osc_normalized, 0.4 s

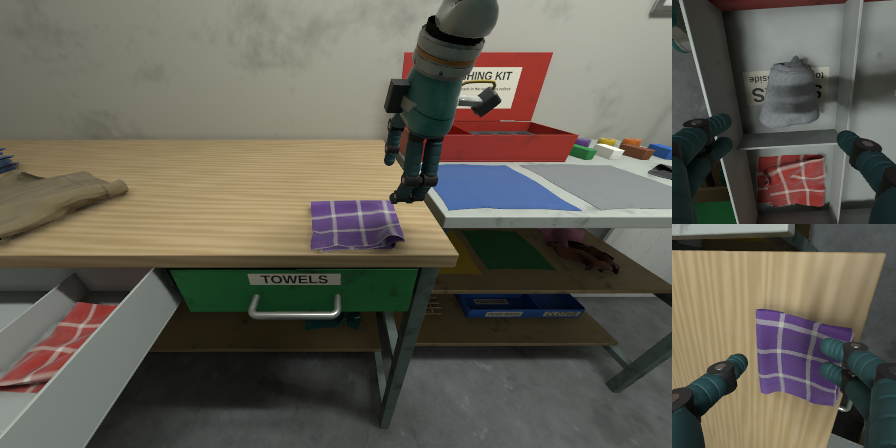R 543 -93 920, 37 9 -93, -92 -11 -38, 64, tips 0 -41 146, 12 39 147, -12 40 146. L 216 380 840, 2 1 -100, 11 99 1, 93, tips 0 56 146, 12 -53 146, -12 -54 147. Base. Head 0 33. Camera 197 0 1056, 84 0 -54, 0 -100 0

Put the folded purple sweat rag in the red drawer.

[-0.029, 0.007, -0.019, 0.001, 0.007, 0.006, -0.03, 0.000, 0.000, 0.000, 0.000, 0.000, 0.000, 0.000, 0.000, 0.000, 0.239, -0.194, 0.186, 0.049, -0.016, -0.355, -0.14, 0.000, -0.034, 0.000, 0.000, 0.040, 0.000, 0.000, 0.036, 0.000, 0.000, 0.000, 0.000, 0.000, 0.000]
